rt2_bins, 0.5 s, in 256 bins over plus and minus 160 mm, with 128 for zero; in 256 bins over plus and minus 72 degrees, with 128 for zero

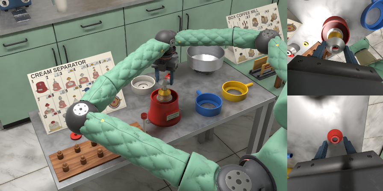R 992 -108 51, 0 0 -100, 100 5 0, 50. L 711 97 217, 0 0 -100, -78 -63 0, 58. Base. Camera -319 736 1046, 71 -36 -60, -48 -88 -3

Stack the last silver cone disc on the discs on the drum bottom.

0 128 128 128 128 128 128 138 129 128 117 128 128 128 143 128 128 128
